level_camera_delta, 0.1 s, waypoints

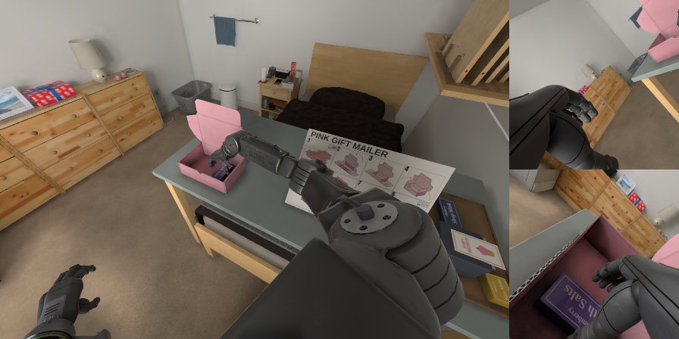R -150 591 570, 0 100 0, -88 0 47, 72, tips 13 -3 105, 18 82 105, 3 81 106, -11 82 102, -24 82 89. L -371 498 108, -21 88 42, 40 47 -79, 55, tips 13 -6 105, 18 -73 105, 4 -73 105, -10 -74 102, -23 -75 92. Base. Head -42 46. Camera 1445, 0 72 69, 100 0 0

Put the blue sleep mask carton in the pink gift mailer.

R509417492500500500499t500500500i500500500m500500500r500499500l500500500 L501499500500500500501t500500500i500500500m500500500r500500500l500500500 B500500500 E495498
